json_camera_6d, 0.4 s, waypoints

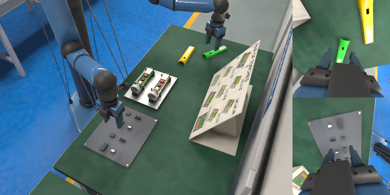R -130 95 1034, 2 66 76, -88 -35 33, 50. L 348 -277 1377, 2 66 75, -54 -63 56, 57. Base. Camera 940, -2 -66 -75
{"right": {"position": [-0.130, 0.095, 1.034], "rotation": [-0.475, 0.672, -0.568, -0.879, -0.346, 0.327], "gripper": 0.050}, "left": {"position": [0.348, -0.277, 1.377], "rotation": [-0.842, 0.415, -0.345, -0.539, -0.626, 0.563], "gripper": 0.057}, "base": [0.000, 0.000, 0.000]}

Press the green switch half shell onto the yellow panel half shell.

{"right": {"position": [-0.130, 0.095, 1.034], "rotation": [-0.475, 0.671, -0.569, -0.879, -0.347, 0.326], "gripper": 0.050}, "left": {"position": [0.374, -0.285, 1.409], "rotation": [-0.862, 0.391, -0.321, -0.506, -0.642, 0.576], "gripper": 0.057}, "base": [0.000, 0.000, 0.000]}
